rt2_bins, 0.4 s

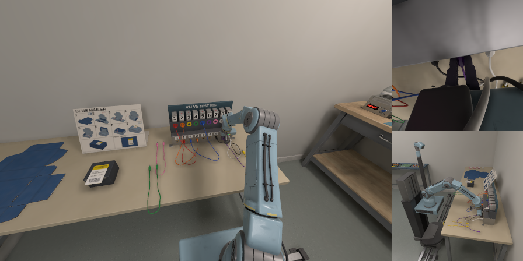R 706 -146 45, 26 0 -97, 0 -100 0, 11. Base. Camera 25 170 671, 78 -14 -61, -17 -99 0

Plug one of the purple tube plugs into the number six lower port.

0 148 128 128 128 128 128 255 128 128 128
